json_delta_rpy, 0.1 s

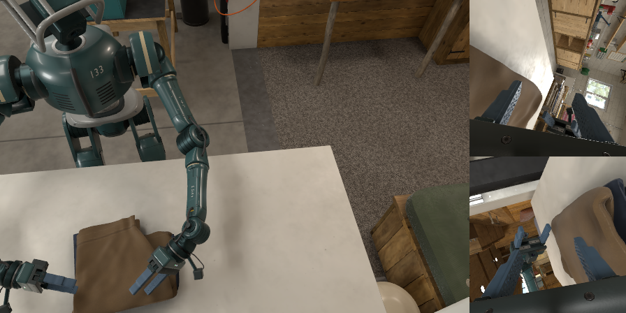R 659 -113 136, 39 87 -31, -14 -28 -95, 70. L 714 62 119, 43 -83 -34, 15 -31 94, 70. Base. Camera 1024 226 1086, -55 17 -82, 29 96 0

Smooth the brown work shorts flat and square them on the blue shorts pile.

{"right": {"position": {"x": 0.6, "y": 0.1, "z": 0.1}}, "left": {"position": {"x": 0.0, "y": -0.4, "z": 0.1}}}
